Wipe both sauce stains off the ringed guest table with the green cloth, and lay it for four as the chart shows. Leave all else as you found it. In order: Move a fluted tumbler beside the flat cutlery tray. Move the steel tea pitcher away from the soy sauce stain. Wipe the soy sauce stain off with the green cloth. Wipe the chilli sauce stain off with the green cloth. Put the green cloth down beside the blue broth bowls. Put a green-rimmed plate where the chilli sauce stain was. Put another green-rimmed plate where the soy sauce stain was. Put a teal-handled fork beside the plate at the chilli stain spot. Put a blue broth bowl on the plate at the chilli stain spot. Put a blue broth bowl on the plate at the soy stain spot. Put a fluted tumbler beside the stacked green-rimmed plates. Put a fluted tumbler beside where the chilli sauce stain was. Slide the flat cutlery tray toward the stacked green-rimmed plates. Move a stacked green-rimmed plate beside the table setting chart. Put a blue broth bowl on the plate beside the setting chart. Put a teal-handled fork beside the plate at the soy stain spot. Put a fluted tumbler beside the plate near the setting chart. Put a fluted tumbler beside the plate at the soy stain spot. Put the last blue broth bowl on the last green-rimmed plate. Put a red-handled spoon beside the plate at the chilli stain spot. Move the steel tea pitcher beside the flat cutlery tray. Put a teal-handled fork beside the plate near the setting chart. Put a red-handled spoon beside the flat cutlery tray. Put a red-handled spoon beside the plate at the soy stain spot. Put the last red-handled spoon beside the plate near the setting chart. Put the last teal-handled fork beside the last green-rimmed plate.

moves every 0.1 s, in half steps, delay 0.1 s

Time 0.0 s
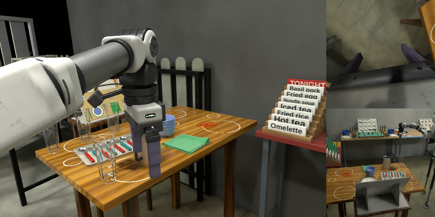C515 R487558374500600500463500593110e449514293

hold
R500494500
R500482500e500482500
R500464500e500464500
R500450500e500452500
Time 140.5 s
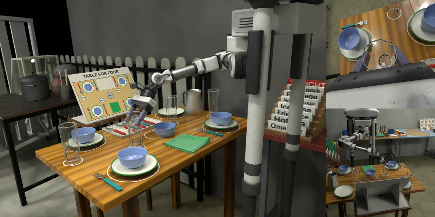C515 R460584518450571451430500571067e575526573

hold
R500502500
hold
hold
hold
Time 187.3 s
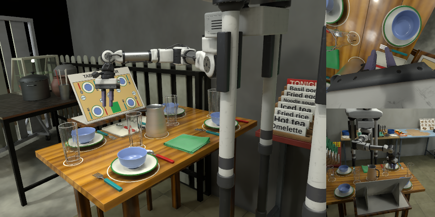C515 R430573551496597475401501517024e522519580

R536576610502412502500
R537578608502418500500
R536580598502428500500
R532574582502440500500
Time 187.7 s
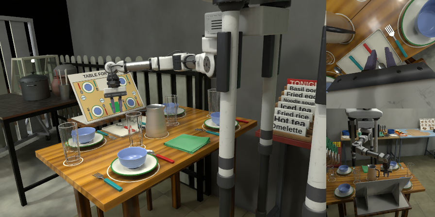C515 R437588574510597478410500457024e521526580

R524562557502456500500
R517544534502472500500
R508524513502486500500
hold
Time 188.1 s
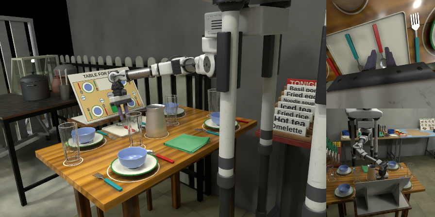C515 R443601586517597482429500430024e520531579

R498500500
hold
hold
R500500500
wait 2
R505516495
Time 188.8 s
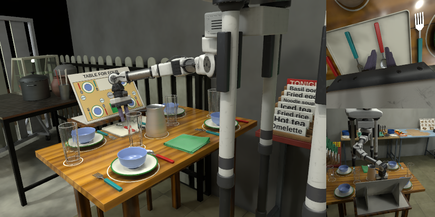C515 R443602587518597483430500429024e520531579

R509534489
R510546486
R509546489
R507534493
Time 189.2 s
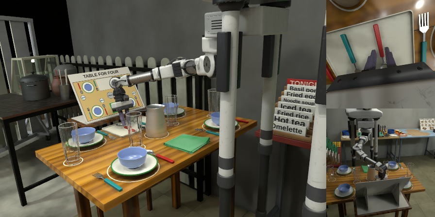C515 R445609585518597483430500429024e521534579

R502518498
R500506500
hold
hold
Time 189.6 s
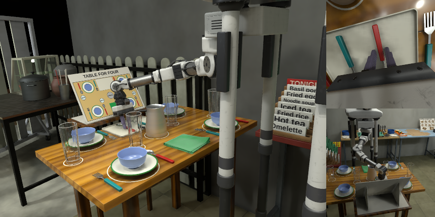C515 R445612584518597483430500429024e522537578

R500500500500500500475
hold
hold
hold
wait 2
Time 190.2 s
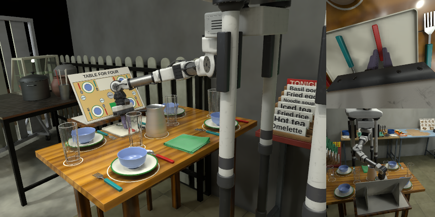C515 R445612584518597483430500429013e522537578

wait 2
R500480500
R497460496500504500500
R481444480500522502500
R458442459500542500500
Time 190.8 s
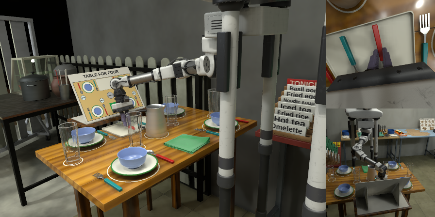C515 R445607584517597483428500430013e522535579

R431442437500568500500
R412442420498588500500
R403446413500604500500
R401452415500614500500e459490484
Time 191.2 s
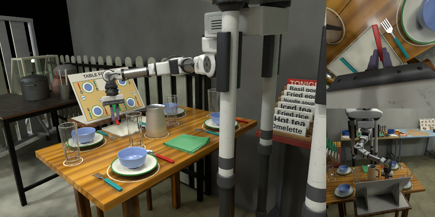C515 R430596570507597477403500474013e517531578

R399458417500618502500
R402464423498618502500
R403470425500618502500
R403478427500618502500
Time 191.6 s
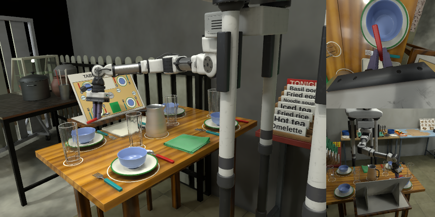C515 R410587554488597479415500552013e509528574

R403488425500618502500
R403496425500620502500
R402512423500620500500
R405526425500616500500
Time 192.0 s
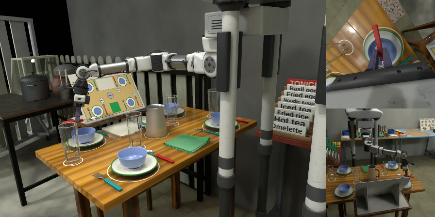C515 R391585539477597495481500598013e495523564

R416550431502608500500
R434572445502596502500
R456592464502582502500
R475598483502566502500
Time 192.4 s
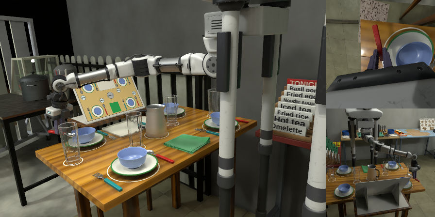C515 R375596525479597512551500586013e475525542

R491588495502542500500
R498568500502518500500
R501542504
R500522502500502500510
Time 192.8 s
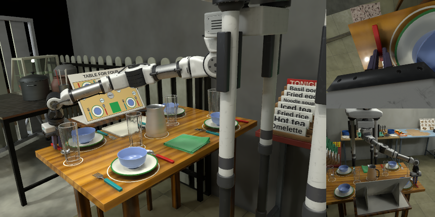C515 R373612524483597517570500571013e470534530

R500508502500502500509
R502502502500500500500
hold
hold
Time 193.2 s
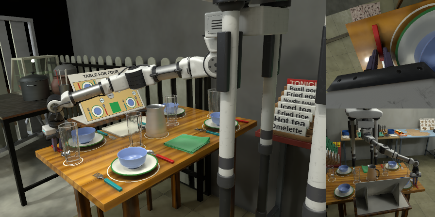C515 R373614524483597517571500571022e469535529

hold
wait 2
R500480500
R500458500500498500500
R505428505500482500500
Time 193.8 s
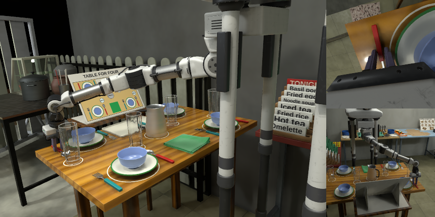C515 R373613524483597517571500571022e470535529

R514414512498464498503
R533412532497448496500
R553426547497436494500
R576450568497424494500e583480614
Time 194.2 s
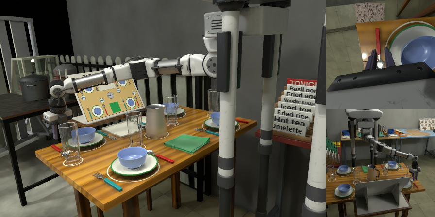C515 R376597527481597513554500584022e474526540

R592468580497412492500
R599486587499404490500
R599496587501398490500
R601506589501394492500
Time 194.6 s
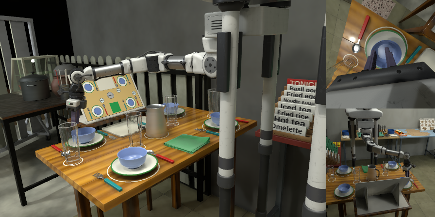C515 R393589542482598500498499600025e492523562

R602508593503392492500
R602510593505390491500
R602510593505390491500
R602514593507390493500
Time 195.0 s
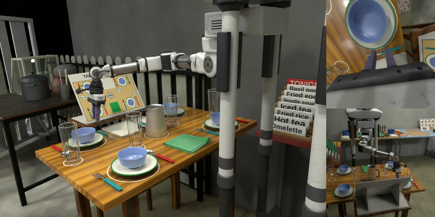C515 R413590560490599492431499572025e509524574

R602514595507392495500
R602516593508394497500
R602516593508400499500
R602518591508406501500
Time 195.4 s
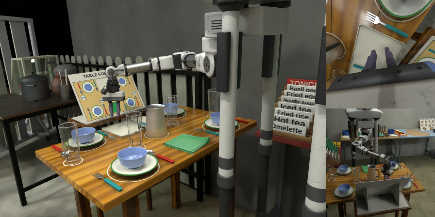C515 R434593579499600494400500505025e524524581

R599520589506412501500
R592526582506424501500
R581530569504438501500
R558530550504456501500
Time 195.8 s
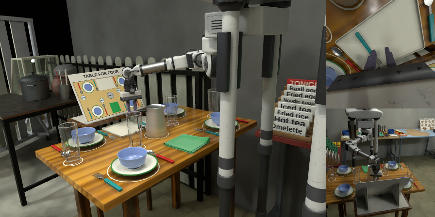C515 R454597597501600498415500447025e542524584

R534528529502472500500
R514518512502486500500
hold
R500500500
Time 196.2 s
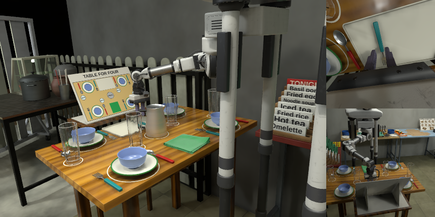C515 R462602604500600500430500429025e549526585

hold
hold
R501518496
R503536492
R503548492e500530498
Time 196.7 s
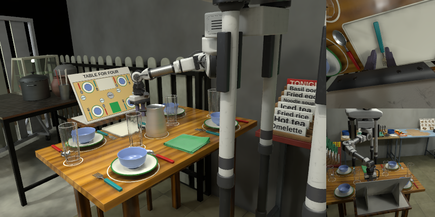C515 R463605603500600500430500429025e549526585

R500546498500498500500e497532496
R500534500
R500518500
R500508500
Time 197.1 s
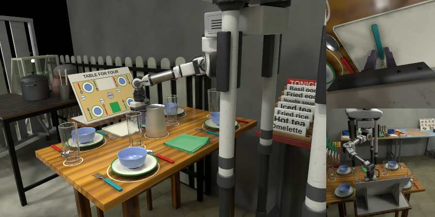C515 R463613603500600500430500428025e549532584

R500502500
hold
R500500500500500500475
hold
R500500500
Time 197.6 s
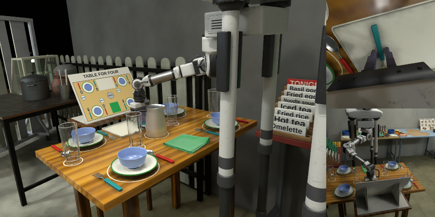C515 R463613603500600500430500428025e549533584

hold
hold
hold
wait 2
R500480500
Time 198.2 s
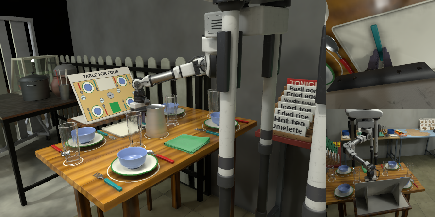C515 R463613603500600500430500428013e549533584

R503460504500504500500
R517442518498522500500
R533438536496546499500
R555434559493574497500
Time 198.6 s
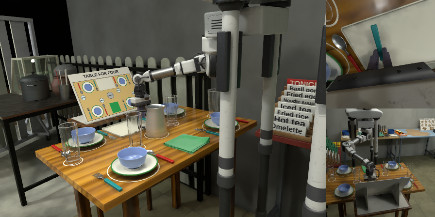C515 R465605605500600500424500435013e550529585

R569434575493594497500
R577440584492606497500
R574448582492612499500
R572458581490614501500
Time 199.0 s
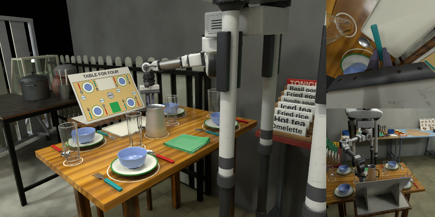C515 R478592620500600494400500496013e559523585

R570466581492614503500
R570478583493614505500
R568486583493616505500
R569498585495616507500
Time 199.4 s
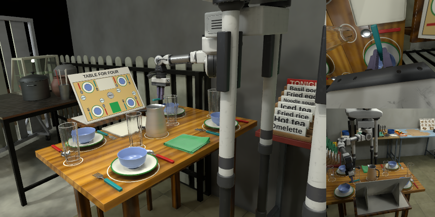C515 R493586637491599492428500570013e566521584

R569506589497614508500
R574516593499614508500
R576524594499614508500
R578538596501610508500
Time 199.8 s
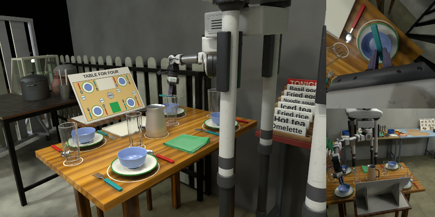C515 R507588655482598500501500600013e572522583

R576548594505604507500
R563560576505586505500
R544566552505564503500
R520568527504534501500
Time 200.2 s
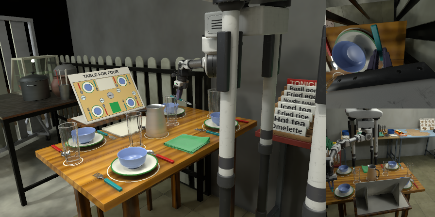C515 R521598672482597514563501578013e571527583

R506566511502512500500
R500558502502502500500
R498546500
R498532498
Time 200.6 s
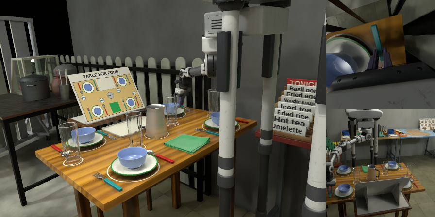C515 R523610674483597517571500570013e568534583

R498522498500498500510
R500512500500500500509
hold
hold
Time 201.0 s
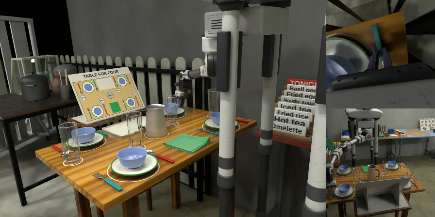C515 R523613674484597517571500570013e566536583

hold
hold
hold
hold
R500480500
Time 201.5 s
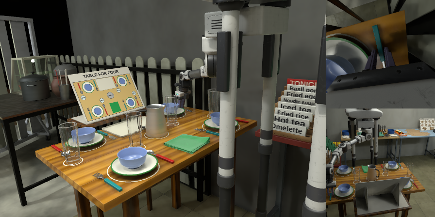C515 R523613674483597517571500570022e566536582

R499454496
R502420484
R506398469500500502540
R509386460500500502540
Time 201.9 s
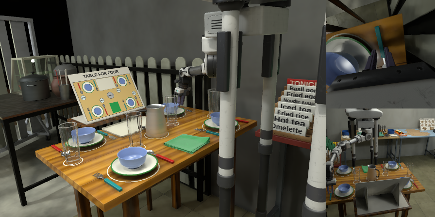C515 R523605673483597517571500571022e571531582

R508382456500498500540
R506384457500498500540
R504390459498500500540
R505410465498500500540
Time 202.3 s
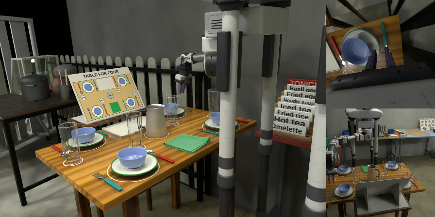C515 R524582664483597518570499571022e585518579

R503434475498500500540
R502468488498500500540
R499488496498500500539
hold
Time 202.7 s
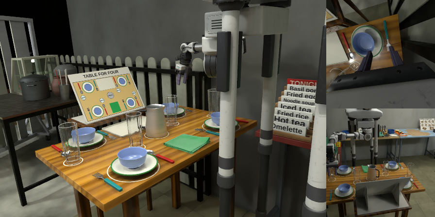C515 R525568659483597518571500571055e589510576

hold
hold
hold
hold
